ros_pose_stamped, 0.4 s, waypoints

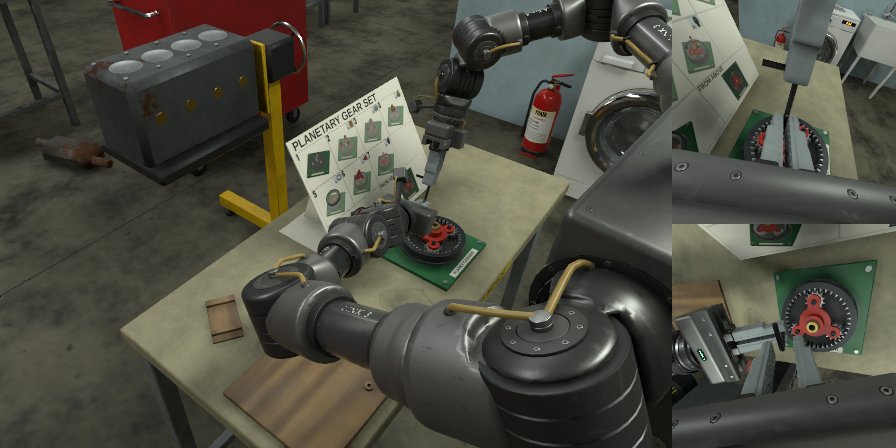R 521 -267 196, -8 37 -93, 19 -90 -38, 23. L 512 -237 143, 19 -91 -38, -98 -21 0, 5. Base. Camera 45 527 821, 53 -56 -64, -72 -69 1
right_pose: {position: {x: 0.5206, y: -0.2672, z: 0.1959}, orientation: {x: -0.976, y: -0.103, z: 0.019, w: 0.192}}
right_gripper: {position: 0.0226}
left_pose: {position: {x: 0.5125, y: -0.2373, z: 0.1430}, orientation: {x: 0.645, y: -0.522, z: 0.434, w: 0.351}}
left_gripper: {position: 0.0046}
base: {forward: 0.0000, left: 0.0000, turn_left: 0.000}

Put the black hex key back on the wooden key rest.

right_pose: {position: {x: 0.5260, y: -0.3252, z: 0.2024}, orientation: {x: -0.984, y: -0.066, z: -0.065, w: 0.151}}
left_pose: {position: {x: 0.5083, y: -0.2180, z: 0.1503}, orientation: {x: 0.644, y: -0.522, z: 0.435, w: 0.351}}
left_gripper: {position: 0.0000}
base: {forward: 0.0001, left: 0.0000, turn_left: 0.000}
